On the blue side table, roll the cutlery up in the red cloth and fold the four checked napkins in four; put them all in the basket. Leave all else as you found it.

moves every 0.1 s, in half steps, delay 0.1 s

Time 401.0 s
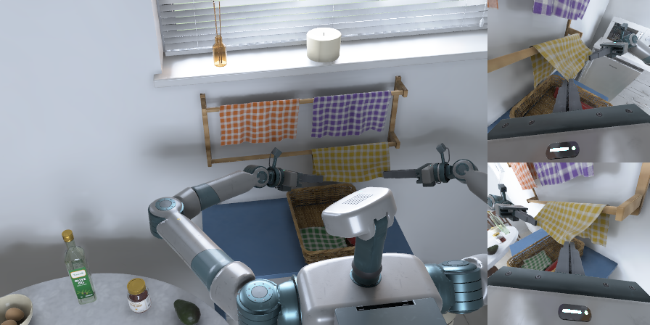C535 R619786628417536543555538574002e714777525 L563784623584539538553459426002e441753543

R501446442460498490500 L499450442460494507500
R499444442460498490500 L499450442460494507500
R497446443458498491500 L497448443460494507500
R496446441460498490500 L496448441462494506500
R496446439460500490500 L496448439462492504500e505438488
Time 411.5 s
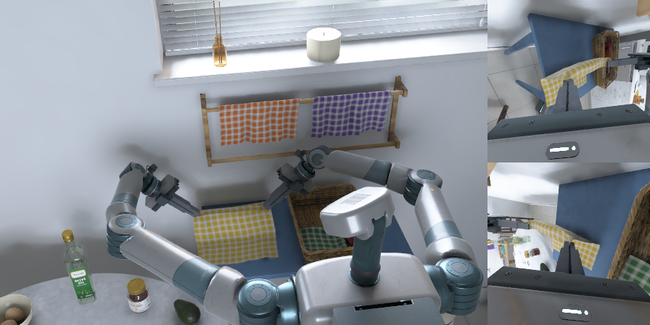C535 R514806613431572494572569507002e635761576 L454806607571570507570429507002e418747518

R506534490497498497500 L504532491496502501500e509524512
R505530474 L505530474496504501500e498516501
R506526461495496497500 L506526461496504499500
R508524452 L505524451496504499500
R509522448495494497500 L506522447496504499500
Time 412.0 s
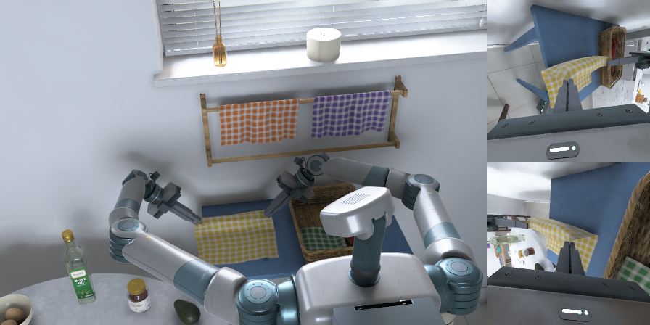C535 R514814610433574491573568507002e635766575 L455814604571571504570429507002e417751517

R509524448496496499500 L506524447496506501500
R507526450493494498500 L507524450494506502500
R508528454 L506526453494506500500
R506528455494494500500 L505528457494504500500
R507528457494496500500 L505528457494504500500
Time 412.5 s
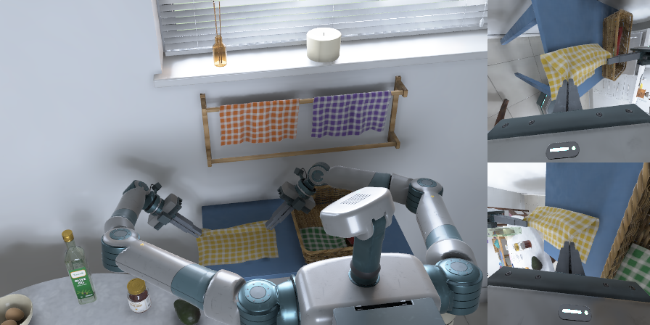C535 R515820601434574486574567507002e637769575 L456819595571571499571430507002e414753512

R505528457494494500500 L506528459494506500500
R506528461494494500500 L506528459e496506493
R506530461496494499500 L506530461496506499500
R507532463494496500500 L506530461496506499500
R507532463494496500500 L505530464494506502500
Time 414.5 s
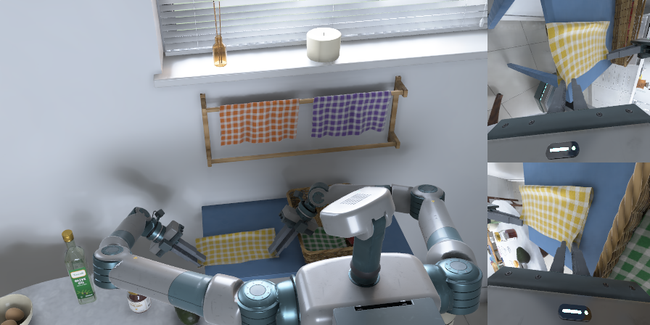C535 R518834585441578481579561508015e640773573 L458834578574567493568427506015e409759502

R515486500503502489500 L481488497499500498500
R520476499503502489500 L472480495501500496500
R522470498505502488504 L463474493500500494504
R527462499506502490500 L459472493500500494500
R531458498506502490503 L461474494502500493503
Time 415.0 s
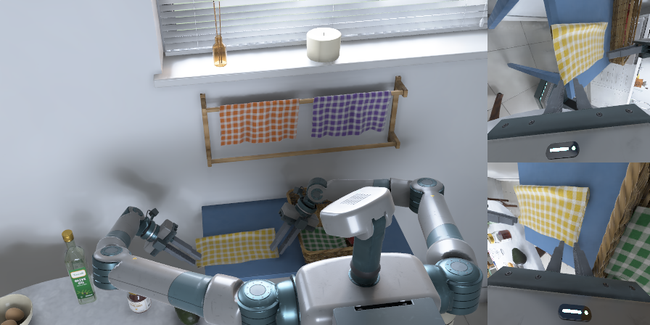C535 R522830585448584483584554508023e639765575 L451831577575565493566425506024e409759501

R536454496504502493500 L467480494502500493500
R540452495505502497503 L474486497505502495503
R546448494506504500500 L479492499507502494500e505504511
R552444492508504500503 L482492503509502494500
R557438489508504500500e559452490 L485492504509502494500
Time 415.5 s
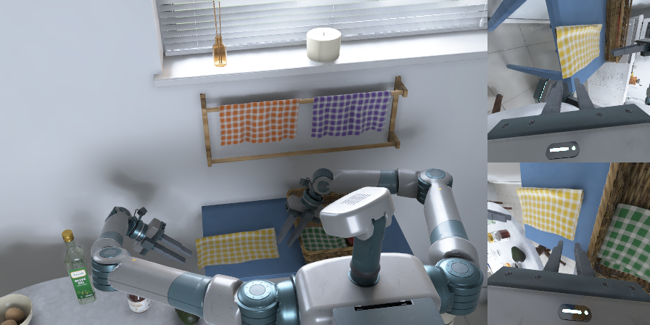C535 R528822585451586488586550509029e645759575 L445828577578562494563422504030e409760501

R562434485508504500500 L485494506509502494505
R568430484506504500503 L489496507506502492500
R570430483506504500500 L494494508506502492500
R550448486504502501500 L498496507505502495500
R528474490
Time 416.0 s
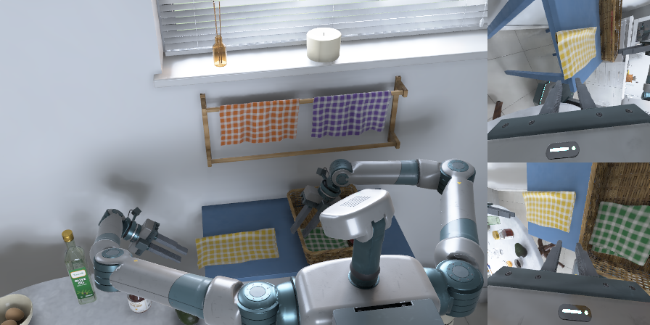C535 R541808582450587494586550509035e659749571 L442828579581558496558419499035e410762503

hold
hold
L501498498
hold
R512494497503500497500 L504500499
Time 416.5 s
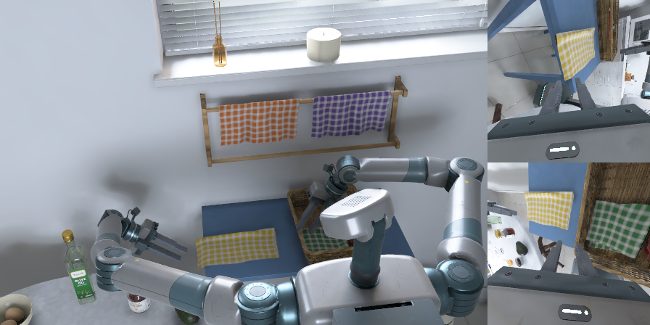C535 R544805581450587495586550509035e662747570 L442828579582557496557418497035e410763504

R527488493506498492500 L505506503500502500500
R549478491512496484500 L508514508499504498504e517528526
R571470487518494474500 L512520513499506498500e524538535
R586464487523494469500 L516526514499506496506
R591460490524494467500 L518526514501506496500
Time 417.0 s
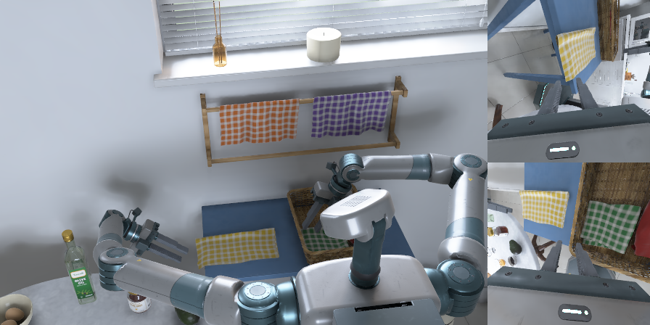C535 R553802580459591501590540514035e665739568 L443830581583556494556417496041e413767508

R592460494526494466500 L520526511501506496503
R591460498526494464500 L520522511501506496500
R591462500526492464500e509432479 L521522507499506496500
R590462505524492465500e508432477 L520518505499506496500
R588460505526492472500e528448472 L523516502499504496500
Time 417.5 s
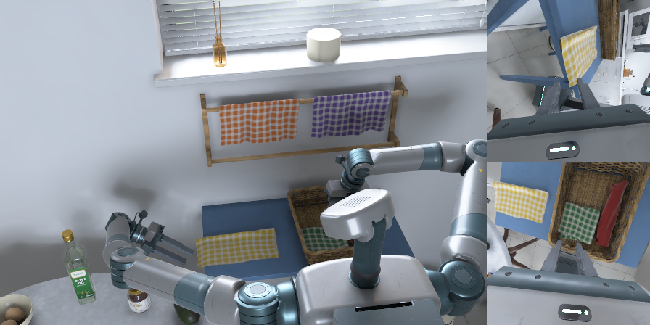C535 R570794579480597516596516523035e668727565 L446835583584553491553415494044e417772513

R589460509528488488500e562474461 L525514501e513526511
R589460515532484502500 L527512499500502500503
R593462523532480512500 L529510498
R593462531531478516500 L528508497
R593464539531478516500 L528508495
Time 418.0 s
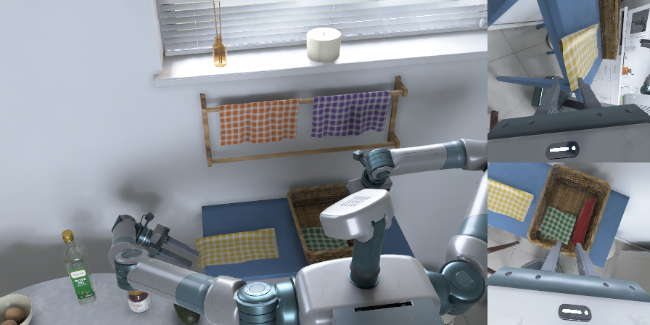C535 R588786582485593535594503534035e683722555 L451839584585552488552415493047e419775515

R591464546531478516500 L525506493
R590462550533480516500 L521504494
R585462556534480518500 L515500496500498500492
R582462557534480518500 L512494497
R574462561532478518500 L507490496500500500493
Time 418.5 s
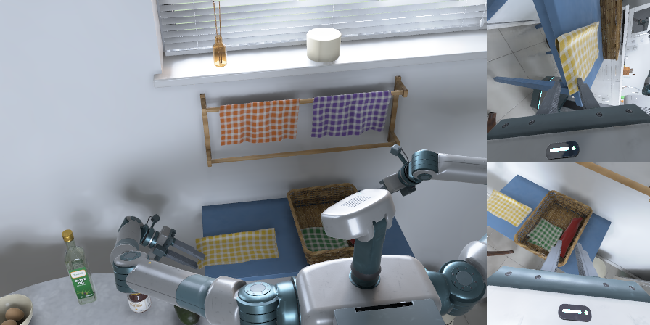C535 R607779592468580551587504549035e710734533 L455841583584552489552415493039e418776513

R568462560534478518500 L506488498
R560462560532478518500 L505488497500500500492
R551462559532480520500 L506488498
R543462559531480523500 L507488496500500500490
R537462560530482525500 L508488498502500499490
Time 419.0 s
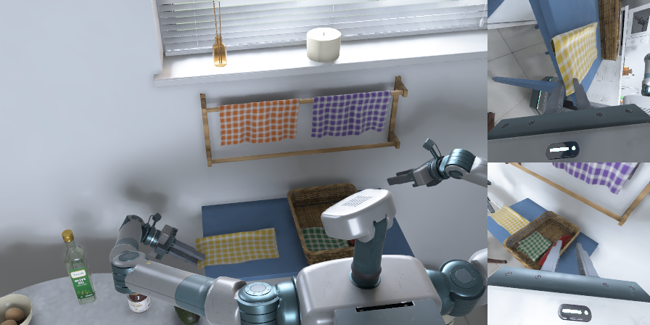C535 R621771605449561560577502563035e723744514 L457839583584552489552415494024e417775512

R534464563526482528500 L508488498502500499495
R530462566526482528500 L506488498
R529462571527482530500e494516510 L506488498500500500495
R526462574526482528500 L506490498500500500493
R523464579524484529500 L503494497
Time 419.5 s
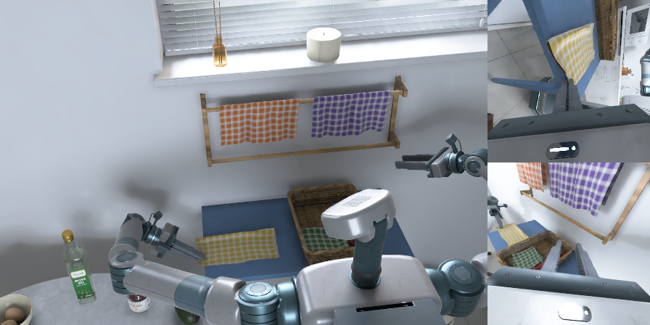C535 R628764618430537561567503574035e725749509 L458836583585552489551415493002e416774511

R518462580524482529500
R512462584527482530500
R506460585527482532500e450584584
R504464578524484529500e443594582
R502470562521488523500e445586571
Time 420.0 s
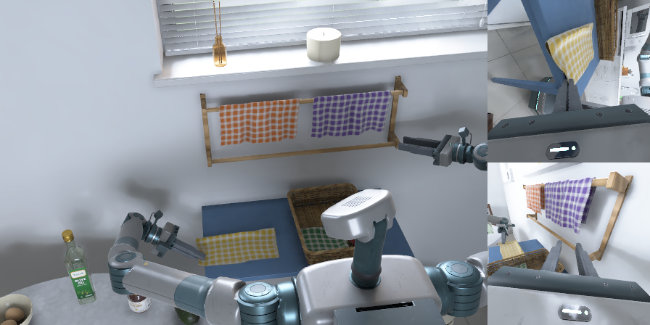C535 R631757636417511555556502583035e720759521 L459836583585552489552415493002e415774510

R500480539515492517500e456564551
R499488519e473536530
Re487516514
hold
hold
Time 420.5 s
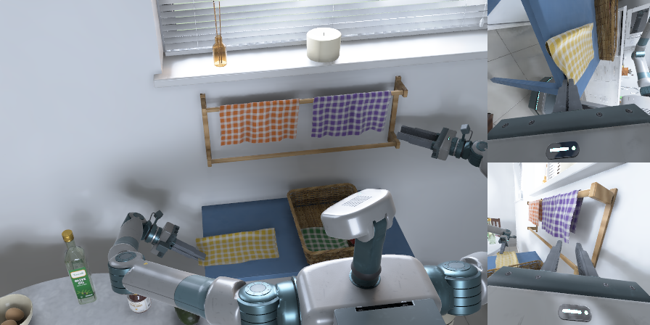C535 R632753645414496550550500586035e712771530 L459836583585552489552415493002e415774510

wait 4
R497496497 L499500498
hold
hold
L499498498
hold
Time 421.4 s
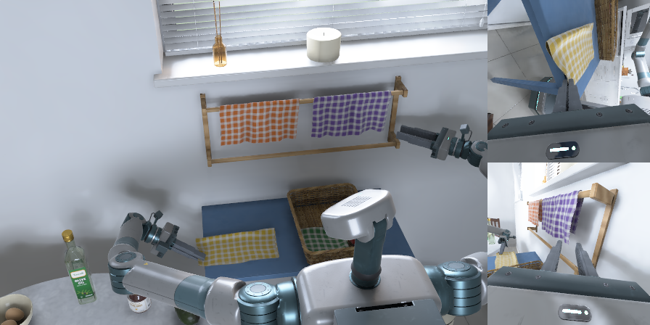C535 R631753645414496550550500586035e712771530 L458836583585552489552415493002e415774510

hold
L502488499499500504500
L506478498499500511500
L510464499498500517500
L512454499498500523500
L516450500497500526500e490450494
L516450500497500528500e492446502
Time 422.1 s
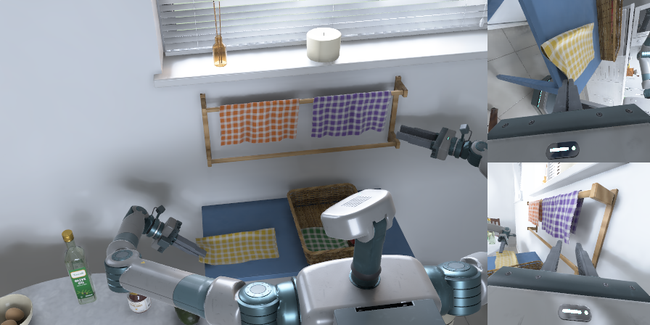C535 R631753645414496550550500586035e712771530 L460830583579560488560420494002e413767508

L521452501496500530500
L523454500496500530500
L527454501496500532500
L529456500498500532500
L532456502498500532500
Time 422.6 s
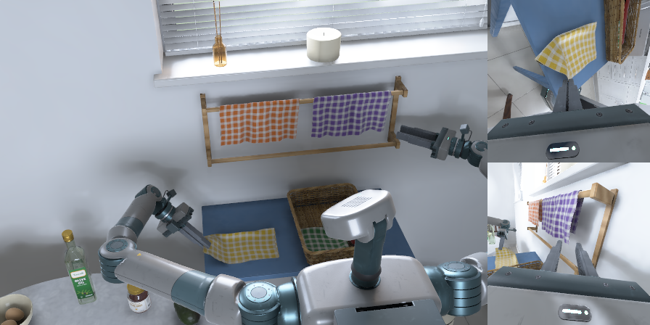C535 R631753645414496550550500586035e712771530 L464821584564576487576435496002e412756509

L532460502496500532500
L527468501497500526500
L521476501497502519500
L512486499
hold
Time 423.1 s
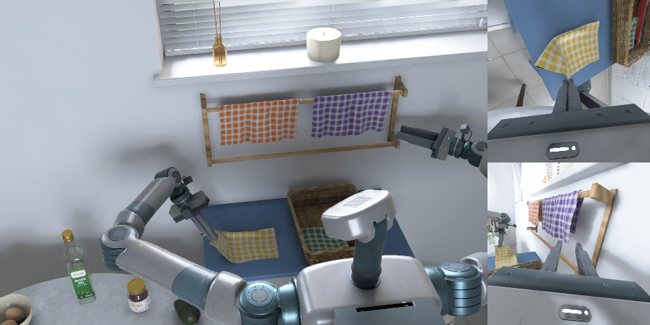C535 R631753645414496550550500586035e712771530 L470814584548587485587451497002e414750513

hold
hold
hold
L506494498500498508500
L512488499499498519500
L523480500498500532500
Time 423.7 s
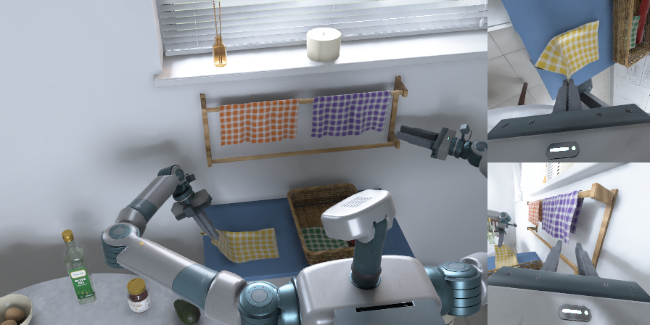C535 R631753645414496550550500586035e712771530 L471814584547587485588452497002e415750513

L529476500496500540500e536452550
L534476501496500545500e544446556
L534478501496500547500
L535484501496500547500
L535486501496500547500
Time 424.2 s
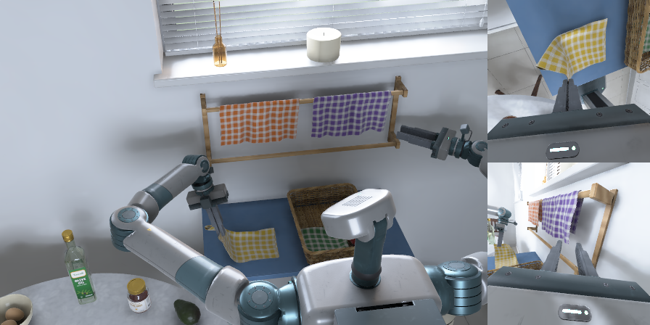C535 R631753645414496550550500586035e712771530 L477810585521596483598478498002e421740521

L536490503496500547500
L538494502496500547500
L540500502496500547500
L542502501496500547500e597470575
L542506501496500547500e605476575
